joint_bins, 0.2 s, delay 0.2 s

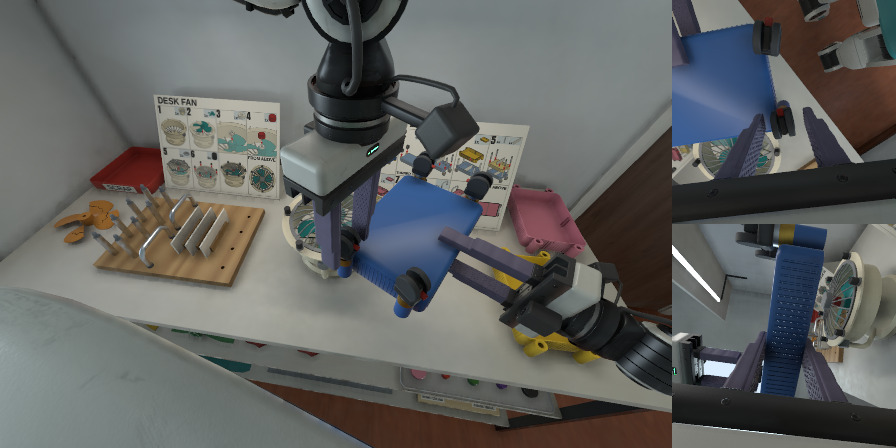R joints 48 61 -75 114 1 26 -31, 431 -29 276, 25 97 1, 0 1 -100, 44. L joints 136 30 -114 118 -54 75 148, 342 100 325, 0 0 -100, -96 29 0, 52. Torso joints 371. Base. Head 23 48. Camera 143 31 598, 62 26 -74, 39 -92 0

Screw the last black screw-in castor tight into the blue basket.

128 128 128 128 128 128 128 70 128 128 128 128 128 128 128 31 128 128 128 128 128 128
